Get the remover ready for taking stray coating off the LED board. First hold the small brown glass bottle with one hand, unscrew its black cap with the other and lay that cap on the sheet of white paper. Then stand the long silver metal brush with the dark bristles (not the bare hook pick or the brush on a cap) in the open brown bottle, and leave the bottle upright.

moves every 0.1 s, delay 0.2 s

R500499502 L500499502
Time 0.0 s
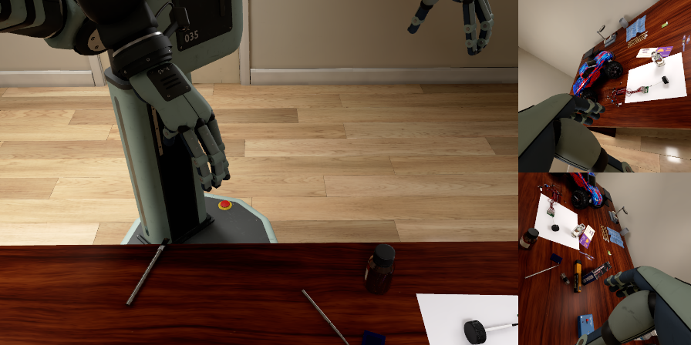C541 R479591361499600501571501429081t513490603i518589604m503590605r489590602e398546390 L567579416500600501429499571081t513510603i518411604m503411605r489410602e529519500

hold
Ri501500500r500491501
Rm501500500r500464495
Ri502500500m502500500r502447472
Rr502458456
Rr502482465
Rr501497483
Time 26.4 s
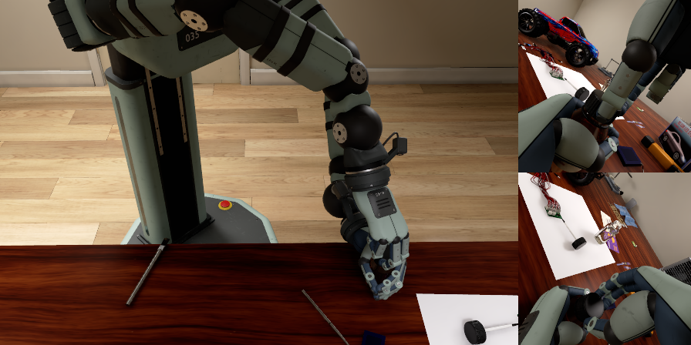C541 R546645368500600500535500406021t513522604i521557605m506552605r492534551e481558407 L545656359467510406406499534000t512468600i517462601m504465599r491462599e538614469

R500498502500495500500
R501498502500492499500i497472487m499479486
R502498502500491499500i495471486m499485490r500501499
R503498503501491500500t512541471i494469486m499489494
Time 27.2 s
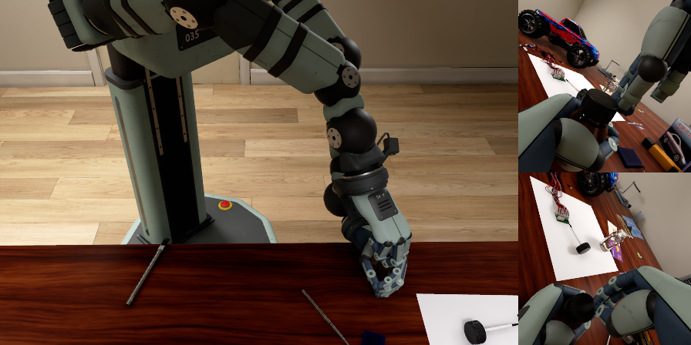C541 R546644366500600499547499412000t512540599i519544602m505542600r492536547e479557405 L545656360467509406406500533000t512468600i517462601m504465599r491462599e539614469

Rt508532474i497482489m498482490
R498502506t505520487i499493496m499494497r500499502
R496502505t501493501i501513502m500514503r501497505 Lt503476488i498522485r500502499
Rt500472504i502525502m501527504r501496507
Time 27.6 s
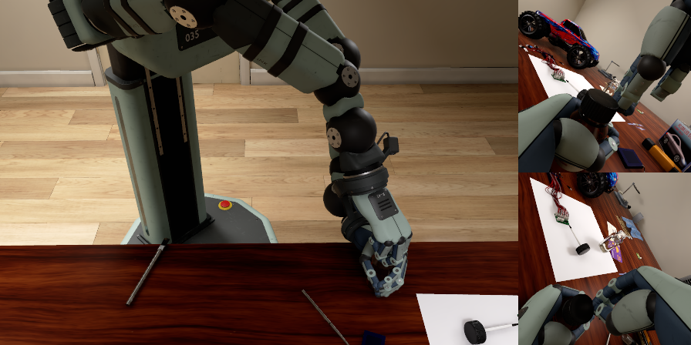C541 R546644366500600498547498412000t512539601i519542603m505541601r491536546e479557405 L546656360467509406406500533000t513468600i517462601m504465599r491462599e539614469

Rt499461507i502524501m500525504r501498506
Rt501457506i500516501m501517502r500500504 Li498523483
Rt505463501i499505500m501507500
Rt503486499
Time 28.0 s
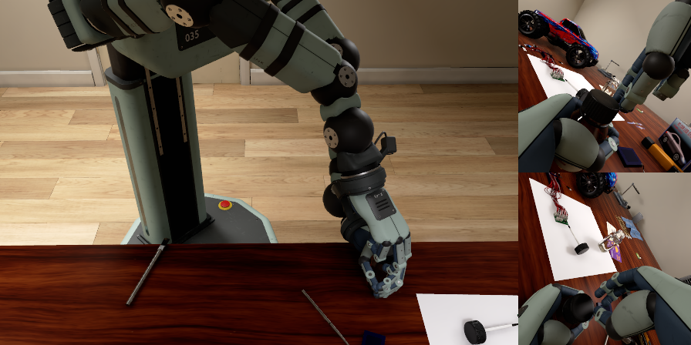C541 R545643366501600499548498412020t509531601i521565605m504563605r492533553e478556404 L545656360467509406406500534000t513468599i517462601m504465599r490463598e538614469

Rt500504500
R499499501500503500500t500510501
R501499502500505500500t499508501 Lt504476489i498522485r501502499
R502500503500506500500
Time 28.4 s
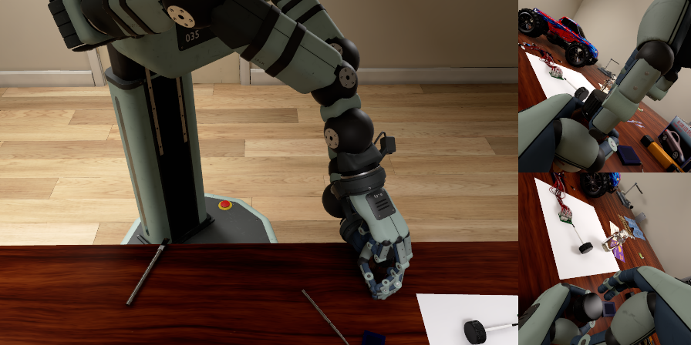C541 R546645368500600499549499413056t514501604i520569605m505570605r492533555e478556405 L544656359466510406406500534000t512468599i517462601m504465599r490463598e538614469

R502499503500507500500
R502499503500507500500 Lt503475487i498523484r499499501
R502499502500506500500
Lt504475488r500501499
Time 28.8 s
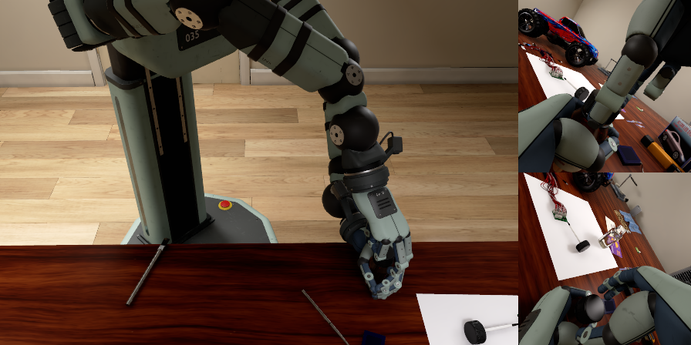C541 R546645368500600500541500409049t513508605i520569605m505570605r492533555e481558407 L544656359466510406406500534000t512468600i517462601m504465599r491463598e538614469

hold
hold
R498499501t500501500i500498500m500498500
R497499501t500504500i500495500m500495500
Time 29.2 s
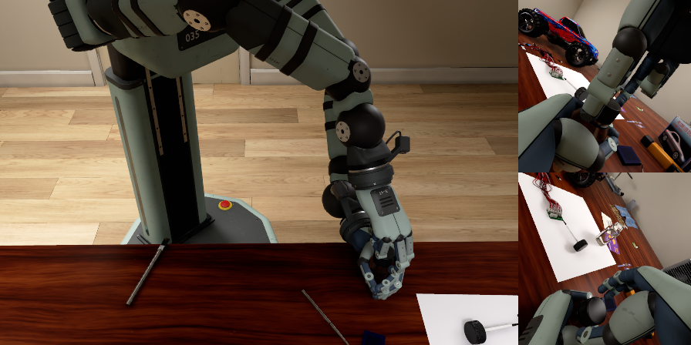C541 R547645368500600500536500407049t513509605i520569605m505570605r492533555e482559408 L544656359466510406406500534000t512468600i517462601m504465599r491463598e538614469

Lt504476488i498522485
Rt500504500i500495500m500495500
Rt500504500i500495500m500495500
Rt500504500i500495500m500495500 Lr500502499
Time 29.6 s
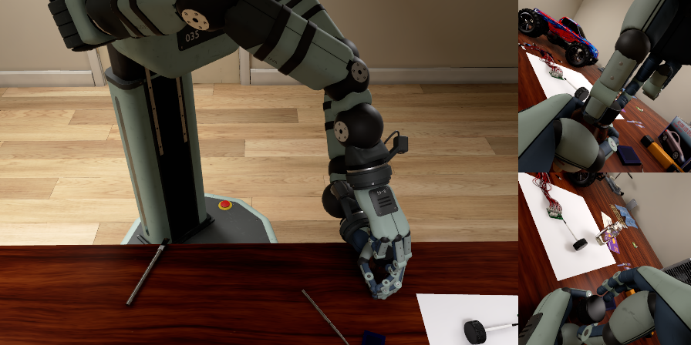C541 R547645369500600500536500407042t513511605i520566605m505566605r492533555e482558408 L544656359466510406406500534000t512468599i517462601m504465599r491463598e538614469

Rt500504500i500495500m500495500
Rt500505500i500495500m500495500
Rt500505500i500497500m500495500 Lr501503499
Rt500505500i500501500m500495500
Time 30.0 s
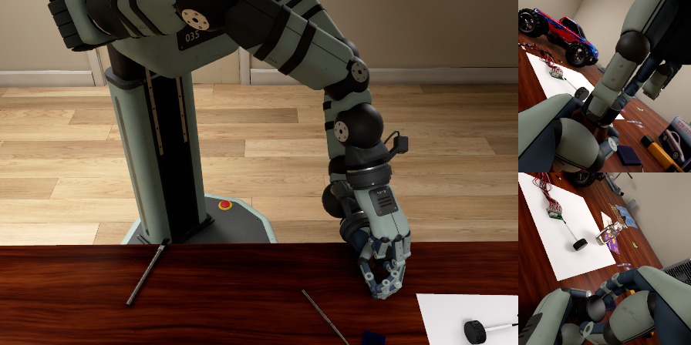C541 R547645368500600500536500407032t513516605i520560605m505560605r492533555e482558408 L544656359467510406406500534000t512468599i517462601m504465599r491464598e538614469

Rt500502500i500498500m500499500
Rt501516495i499490497m500494497r500501499 Lt503475487r499498502
Rt503530489i498483495m499487494r500500498
Rt503530489m499487494r500500497 Lt504475488r500501499
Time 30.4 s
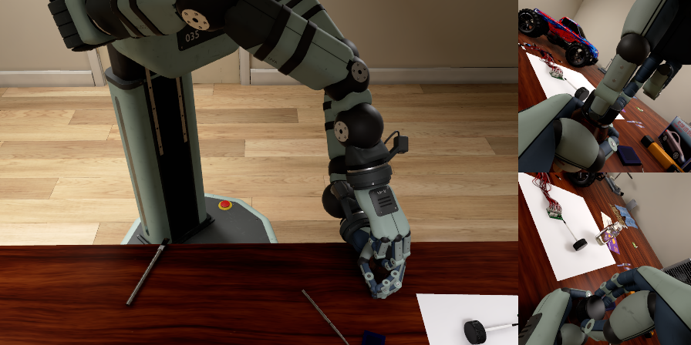C541 R547645368500600500536500407027t513518605i520559606m505556606r492533555e482558408 L545656359467510406406500534000t512468599i517462601m504466599r491464598e538614469

Rt503530488i498483494m499486494
Rt503530488i498482494m500486494r500500498 Lt504476488r500504498
Rt503531487r500500498
Ri497482494m500485494r500500498
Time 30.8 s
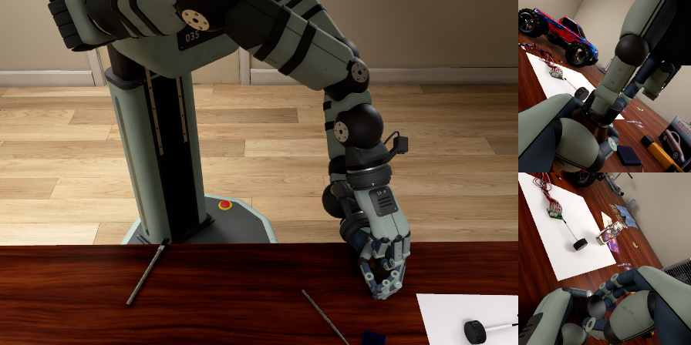C541 R547645369500600500536500407023t513521604i520558605m504555605r492534552e482558408 L544656359467510406406500534000t512468599i517462601m504465599r491463598e538614469

Rt503532487i496481494r500500498
R499498501t503533486m500484493r500500498 Lr501503499
Rt503533485i497480493r500501498
Rt504534484 Li498521486r501504498
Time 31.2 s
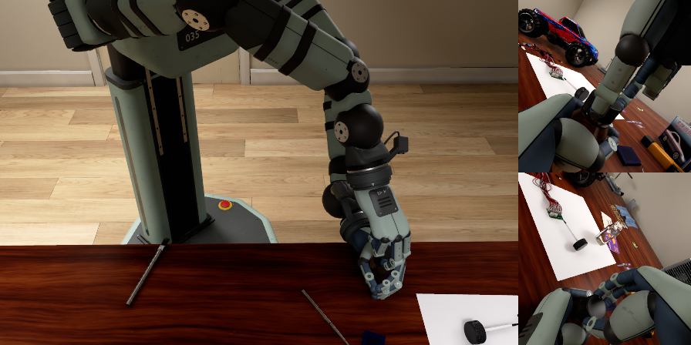C541 R547645368500600500536500407023t513521604i521557605m504555605r492534550e482558408 L545656359467510406406500534000t512468599i517462601m504465599r490464598e538614469

Rt504535484m500483492r500501499
Rt504538481i495478491m499481490r500501499 Lr502505498
R499498501500496500500t504538481i495477491 Lr502503499
R499498500500488500500r500501499
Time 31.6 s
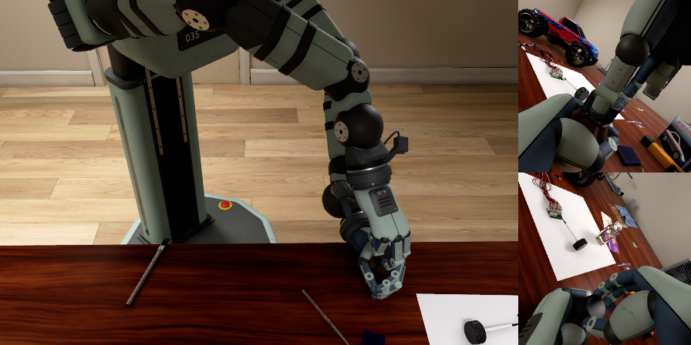C541 R547645368500600500536500407023t513521604i522557605m506555605r492535548e482558408 L545656359467510406406500534000t513468599i517462601m504465599r490465598e538614469

R498498500500483500500 Lr502505497
R498498500500482500500
R499498500500481500500
R500498501500481499500t501538481m502484492 Lt503476489i498521487r501502499
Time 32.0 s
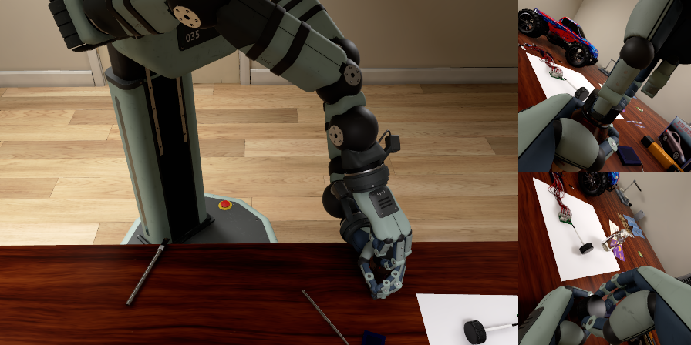C541 R547645368500600500549500413022t515521604i520558606m502554604r492536547e479556405 L545656359467510406406500534000t513468599i517462601m504465599r491465598e538614468

R500498501500485499500
hold
Rt496537481i498475490m501487493 Li498520488r502506496
hold
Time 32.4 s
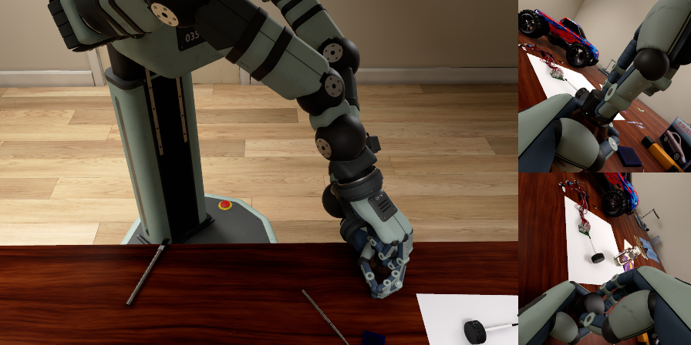C541 R546645368500600500569500428021t519522604i519558606m504551604r492536547e474554401 L545656359467510406406500533000t513468600i517461602m504465599r490466598e538614469

R500497503500499500500t494538481
hold
Li498522485r501504497
R501498503500498500500t494540479i488476490
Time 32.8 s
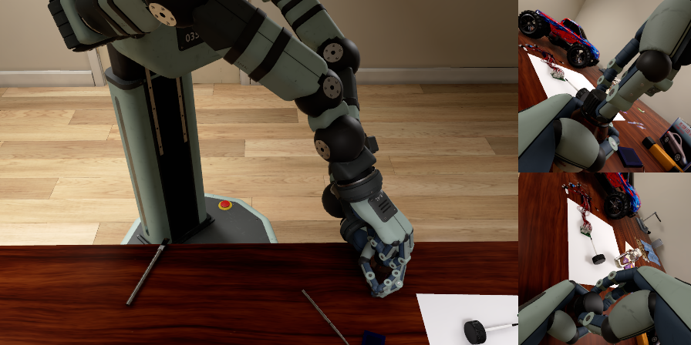C541 R546645368500600499570500429020t520521604i528557605m505551604r492536547e474554401 L545656359468510406405500532000t513468599i517461602m504465599r491467596e538614469

R502498504501495500500m500486493
R502498504501495499500
hold
Rt493540478i487475489m499487493
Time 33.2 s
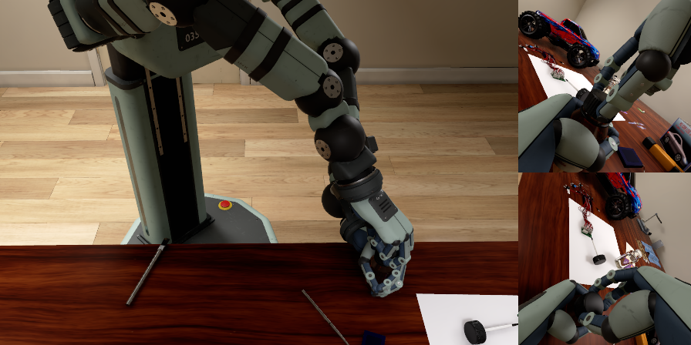C541 R546645368499600499572500430020t520521604i530556605m505551604r492536547e474554401 L545656359468510406405500532000t513468600i517462601m504465599r491468595e538614469

hold
hold
R501498503500496500500t497538479m501484491
R501498503500494500500
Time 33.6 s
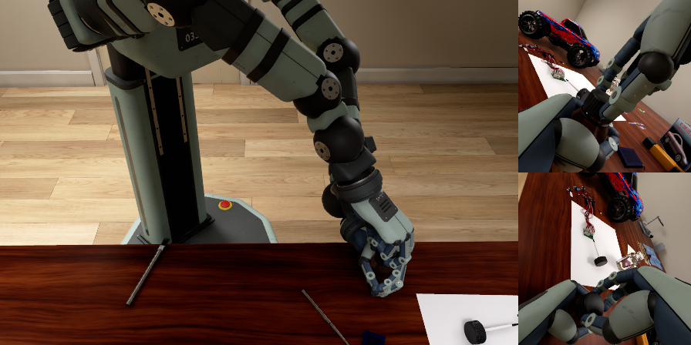C541 R547645368500600499573500432020t516522604i523558606m503552604r492536547e473554401 L545656359468510406405500532000t513468600i517462601m504465599r491468595e538614469

Rt498538480m503482490
Rm504481489
Li498520487r501504497
Rt497537480m502482490
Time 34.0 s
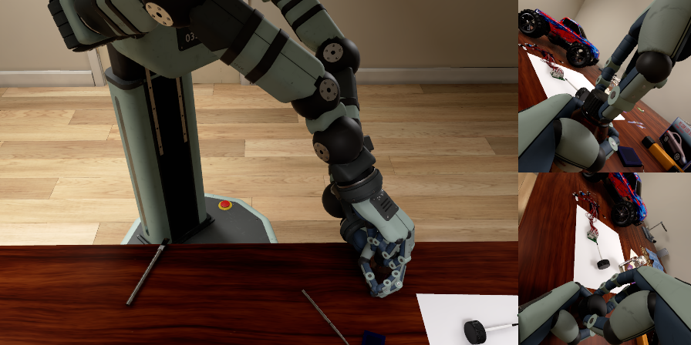C541 R547645369500600499576499435020t514523604i521559606m500552604r492536547e473554400 L545656359467510406406499533000t513468600i517462601m504465599r491468595e538614469

R501498504501498500500t495538480m500485492
R502498506501496500500t505531484i496473488m498490495
R501499509501495500500t512518490i497479491m497486493 Lt505471482r499495504
R499499508501496500500
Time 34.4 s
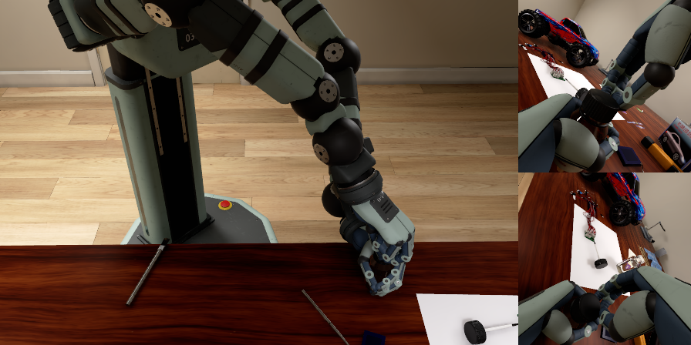C541 R547645367500600498576499435000t505544596i520551604m507546602r492536547e473554400 L544656360467509406406500533000t513468600i517462601m504465599r491468595e539614469

Ri499481492m498482491
Rt510517489i498480491m497480490 Lt505474485r501503499
R498502505t509518489m497479489 Li498520487r501505497
Rt509518488i497479490m498478488
